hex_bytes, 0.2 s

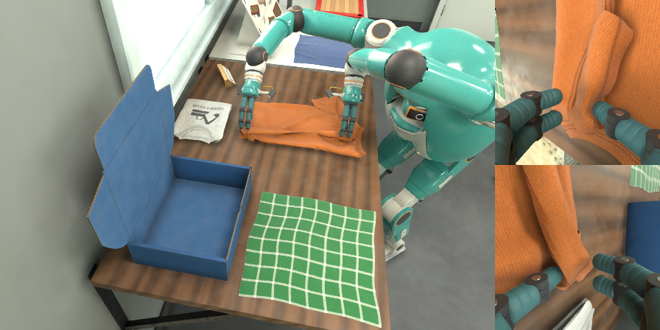R 4 782 938, -15 64 -75, -13 -77 -63, 28, tips 0 -23 146, 12 22 146, -12 22 146. L 328 782 909, -14 77 -63, 16 64 75, 28, tips 0 23 146, 12 -22 147, -12 -22 147. Base. Camera 825, 1 72 70, 100 -1 0

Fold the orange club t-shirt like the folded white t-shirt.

800800800800800800C418007F27FF800800800800800800800800800800800800C28800800800800800800800800800800800800
